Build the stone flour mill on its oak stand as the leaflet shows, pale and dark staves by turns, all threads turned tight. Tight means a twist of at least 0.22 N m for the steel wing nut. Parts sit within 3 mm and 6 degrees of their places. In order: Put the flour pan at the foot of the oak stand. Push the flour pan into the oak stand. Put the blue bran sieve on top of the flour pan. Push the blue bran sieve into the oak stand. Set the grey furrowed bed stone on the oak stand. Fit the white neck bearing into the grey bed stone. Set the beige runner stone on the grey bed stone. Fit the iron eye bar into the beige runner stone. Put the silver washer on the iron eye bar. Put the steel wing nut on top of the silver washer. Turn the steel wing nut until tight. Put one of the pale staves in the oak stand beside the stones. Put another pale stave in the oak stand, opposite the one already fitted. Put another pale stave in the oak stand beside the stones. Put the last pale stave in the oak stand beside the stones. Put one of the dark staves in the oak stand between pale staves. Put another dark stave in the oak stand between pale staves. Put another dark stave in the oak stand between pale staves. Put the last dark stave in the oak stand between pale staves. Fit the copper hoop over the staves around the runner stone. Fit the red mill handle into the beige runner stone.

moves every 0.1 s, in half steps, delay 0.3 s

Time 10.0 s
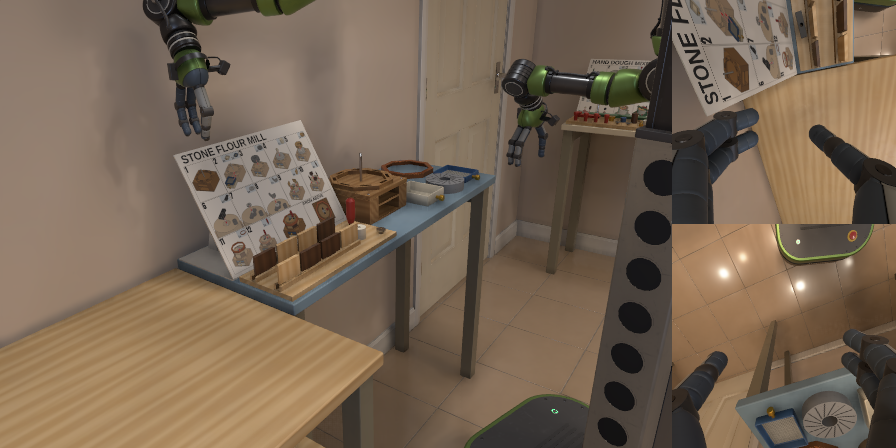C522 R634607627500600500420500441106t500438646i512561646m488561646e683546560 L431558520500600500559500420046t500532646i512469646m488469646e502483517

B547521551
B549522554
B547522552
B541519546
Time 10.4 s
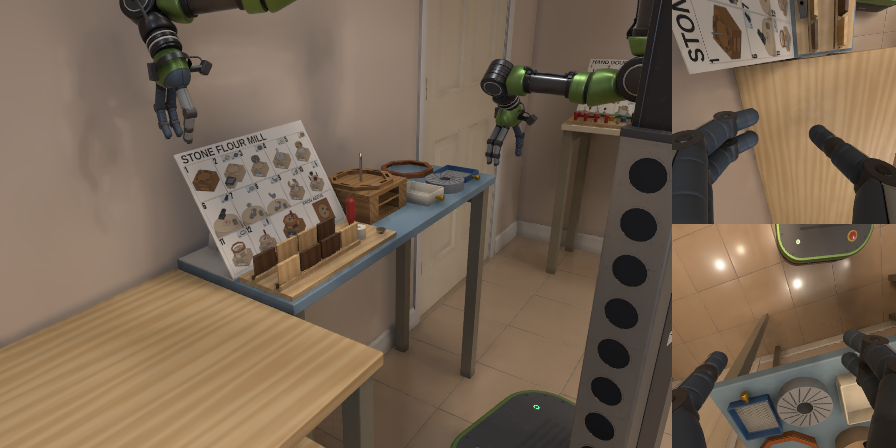C522 R611607633500600500426500433106t500438646i512561646m488561646e663546572 L420557505500600500567500426046t500532646i512469646m488469646e488483508

B532515537
B521510526
B510505512
hold
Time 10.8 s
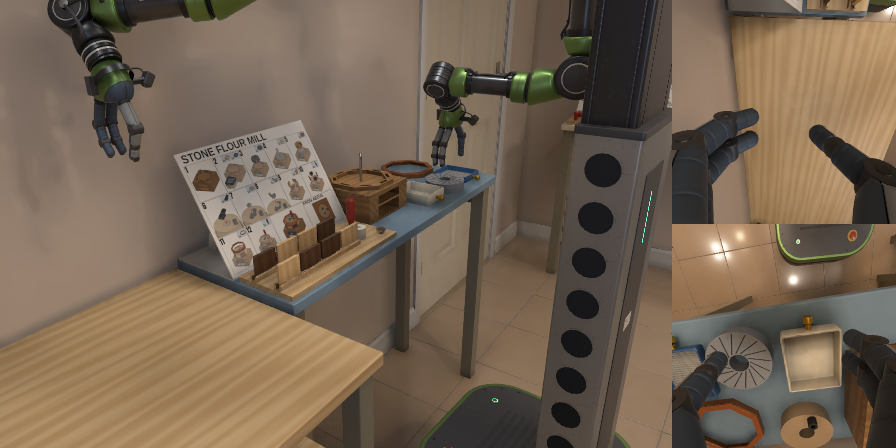C522 R574608636501600500436500423106t500438646i512561646m488561646e639546582 L402559483501600500577499436046t500532646i512469646m488469646e474484495

hold
hold
hold
hold
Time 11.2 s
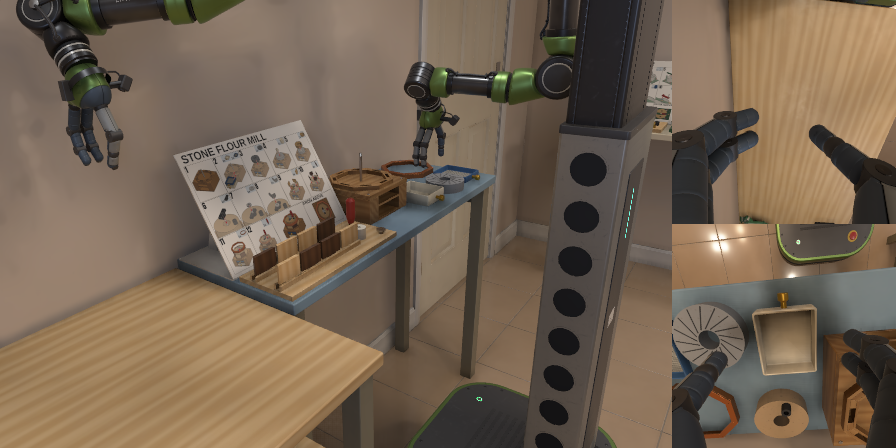C522 R568607635500600500439500421106t500438646i512561646m488561646e635546583 L401558476500600500579500439046t500532646i512469646m488469646e472484493

hold
hold
hold
hold
